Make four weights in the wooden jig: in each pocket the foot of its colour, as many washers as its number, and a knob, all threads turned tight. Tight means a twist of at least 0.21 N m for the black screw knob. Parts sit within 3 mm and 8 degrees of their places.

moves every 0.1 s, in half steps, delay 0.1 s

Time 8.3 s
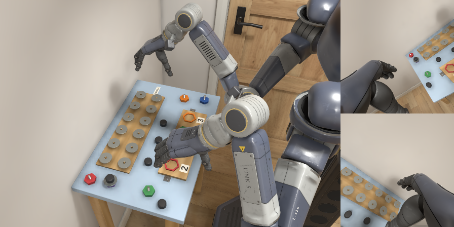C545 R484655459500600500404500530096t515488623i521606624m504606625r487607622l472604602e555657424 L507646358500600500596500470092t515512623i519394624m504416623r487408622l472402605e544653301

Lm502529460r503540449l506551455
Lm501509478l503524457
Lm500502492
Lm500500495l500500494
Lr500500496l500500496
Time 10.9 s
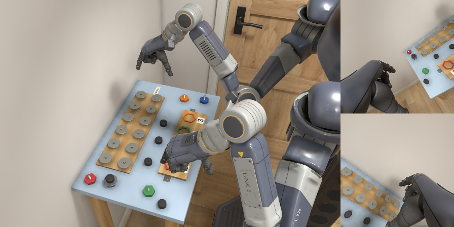C545 R484655459500600500404500530072t515488623i515605624m506544574r490540566l479539560e555657424 L508651356506600500596495471072t515512623i515395624m506456575r490460566l478461560e547656301

L518540488501498487500e538524497
L520544489503498485500e541528500
L524548490504498483500e546530503
L529554493506500480500e551534508
L532556497506500480500e554536512
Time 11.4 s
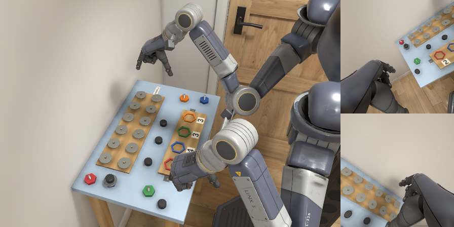C545 R484655458500600500404500530072t515488623i515605624m506544574r490540566l479539560e555657424 L514663353521598503594481473072t515512623i515395624m506456575r490460566l478461560e558663301

L535558500508500482500e558536517
L538558505512502481500e559538523
L543558515516502480500e560540529
L543556525518504481500e560540535
L543552533519504483500e556540544
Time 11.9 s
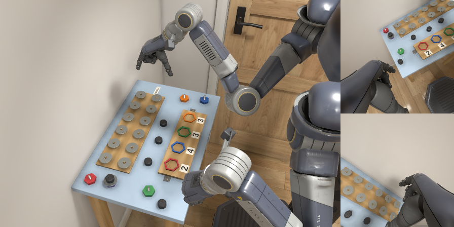C545 R484655458500600500404500530072t515488623i515605624m506544574r490540566l479539560e555657424 L524680355539591514589467468072t515512623i515395624m506456575r490460566l478461560e575673307

L541546542522506487500e554540553
L537538551526506490500e549538560
L531530561529506493500e542536566
L522522569530508497500e534534572
L514510577531508501500e523532579
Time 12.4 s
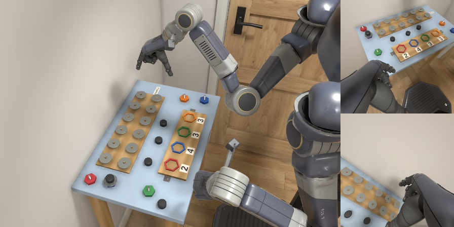C545 R484655459500600500404500530072t515488623i515605624m506544574r490540566l479539560e555657424 L534690370550581532583467455072t515512623i515395624m506456575r490460566l478461560e590684322

L507498581532508505500e513530581
L495488583531508511500e503526582
L484478582532508515500e490524580
L476466580531508517500e480520579
L469454577528508522500e469516575
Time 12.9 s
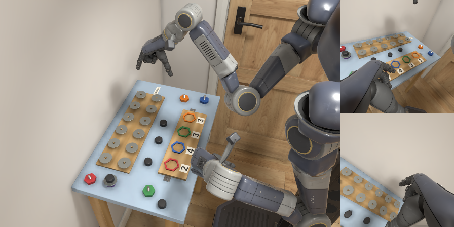C545 R484655459500600500405500530072t515488623i515605624m506544574r490540566l479539560e555657424 L532688393547572552580490441072t515512623i515395624m506456575r490460566l478461560e592692344

L461444571527506527500e459510569
L456438564523506529500e451508561
L454432556520506532500e442504551
L454430548516504531500e437500540
L457432543513504528500e435496530
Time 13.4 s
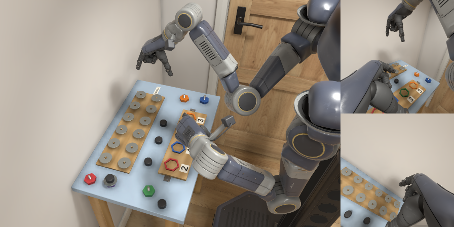C545 R484655459500600500405500530072t515488623i515605624m506544574r490540566l479539560e555657424 L519671411532570565574525437072t515512623i515395624m506456575r490460566l478461560e580695362

L460436538510504526500e434494518
L463442535506504523500e435492505
L467448533503504520500e437488496
L470454530500504518500e440486490
L473462525498502517500e442486481
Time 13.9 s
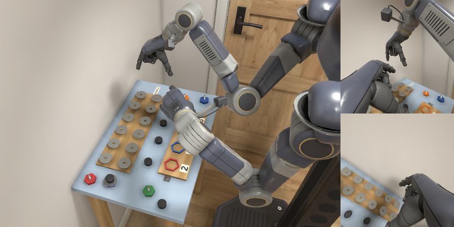C545 R484655459500600500405500530072t515488623i515605624m506544574r490540566l479539560e555657424 L507655421519571567563544436072t515512623i515395624m506456575r490460566l478461560e561692366

L476470522494502516500e443484475
L476478518489502515500e446480470
L477486514487500513500e450476463
L476494510486498511500e453476458
L477502506484498510500e456476455
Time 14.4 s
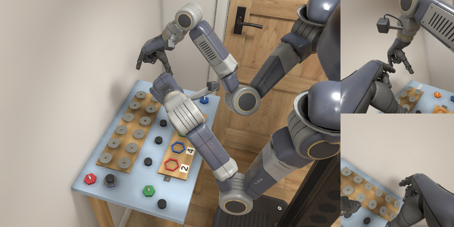C545 R484655459500600500404500530072t515488623i515605624m506544574r490540566l479539560e555657424 L499649426509579560556546431072t515512623i515395624m506456575r490460566l478461560e545687359

L477510499482498510500e462472452
L476518493480498509500e467472448
L475524490479496507500e471470447
L476530485479494505500e477470448
L477536481478494503500e481470447
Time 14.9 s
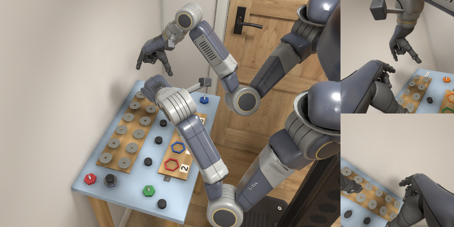C545 R484655459500600500404500530072t515488623i515605624m506544574r490540566l479539560e555657424 L491655423501590544555536425072t515512623i515395624m506456575r490460566l478461560e535680345

L478538475478494503500e486470448
L477540471478494503500e490470449
L478542468480492501500e493470452
L482542465479492499500e496472456
L485542462481492498500e499474459
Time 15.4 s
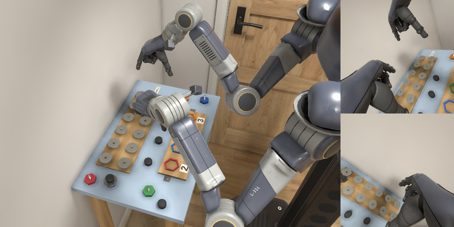C545 R484655458500600500404500530072t515488623i515605624m506544574r490540566l479539560e555657424 L484667415498597525559521422072t515512623i515395624m506456575r490460566l478461560e532671331

L487540462484494500500e501474461
L487538462484494500500e502476465
L489534463483494498500e501476471
L492530467485494497500e502478473
L495528468489494498500e505482476
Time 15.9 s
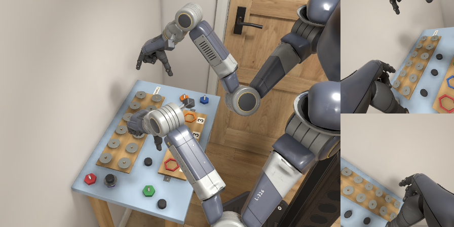C545 R484655458500600500404500530072t515488623i515605624m506544574r490540566l479539560e555657424 L480678403499600509564507424072t515512623i515395624m506456575r490460566l478461560e533665320

L497524472489494498500e504486481
L499518478491496498500e503488485
L498512482494498499500e502490489
L499508488496498499500e500494492
L501504494e499496496
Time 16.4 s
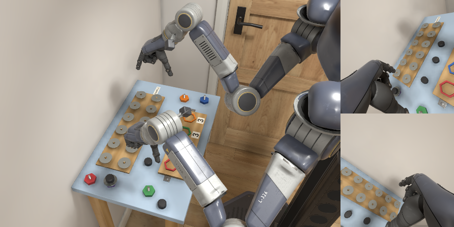C545 R484655458500600500404500530072t515488623i515605624m506544574r490540566l479539560e555657424 L478683396500600501567501426072t515512623i515395624m506456575r490460566l478461560e534661315

hold
hold
L505500503
hold
hold
hold
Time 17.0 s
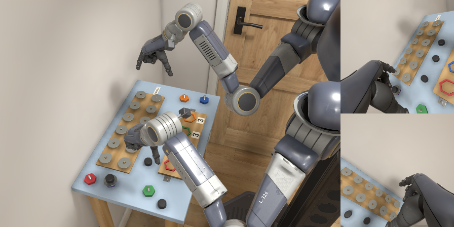C545 R484655459500600500404500530072t515488623i515605624m506544574r490540566l479539560e555657424 L478684395500600500568500426072t515512623i515395624m506456575r490460566l478461560e534661314

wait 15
R503496503
R500492508499502504500
R497484515498506509500e494504516
R495476522498508511500e488508528
R495470530499508513500e486508534 L502498501
R494464534496510517500e485508541
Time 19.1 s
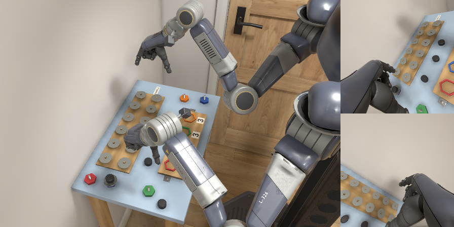C545 R483652461495600500406496533072t515488623i515605624m506544574r490540566l479539560e554658427 L478684395500600500568500426072t515512623i515395624m506456575r490460566l478461560e534661314

R492456537497512521500e485512549
R493452539497512523500e485514557
R497450540496512526500e486514563
R499450539496510526500e490516570
R502450536498508525500e492516578
